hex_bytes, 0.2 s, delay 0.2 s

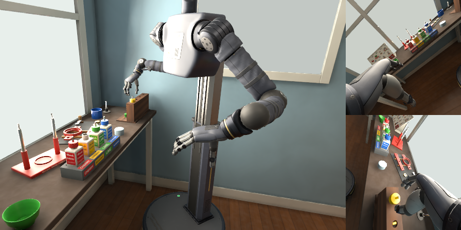R -268 374 1493, 0 100 0, -70 0 -72, 57, tips 15 11 125, 24 82 126, 6 83 126, -9 40 66, -21 39 59. L 82 347 603, -25 97 8, 92 26 -29, 96, tips 15 12 123, 21 -106 124, 4 -106 125, -13 -107 122, -28 -104 102. Base. Camera 1362, 1 33 94, 100 -4 0

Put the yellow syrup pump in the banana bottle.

800800800800800800681800800800800800800800800800800800800800800800800800800800800800000800800800800800800800800800800800800800800800800800800
